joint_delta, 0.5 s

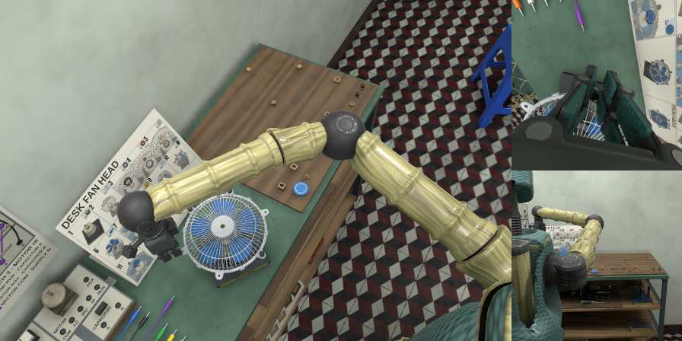R joints 103 4 90 76 -78 -95 3, 757 224 183, 0 -1 -100, 94 -35 0, 12. Torso joints 560. Base. Camera 247 274 1201, 43 -30 -85, -71 -70 -11

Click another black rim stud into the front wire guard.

R500512497516501504503488 B500500500
